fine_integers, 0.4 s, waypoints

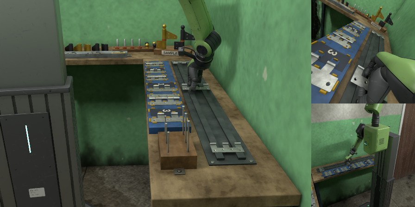R 43 -540 9, 2 11 -99, 99 -16 0, 21, tips 17 22 106, 17 71 108, 6 44 74, -10 40 66. Base. Camera -1055 -230 406, 92 -15 -37, -16 -99 0
4268,-54017,930,-23354,-19840,-1335,2052,1674,2208,10606,1712,7140,10790,641,4380,7419,-981,4012,6596,0,0,0

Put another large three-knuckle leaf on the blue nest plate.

4084,-55025,537,-23563,-19999,-960,2058,1667,2191,10606,1715,7145,10786,642,4381,7430,-988,4082,6412,2,0,-4
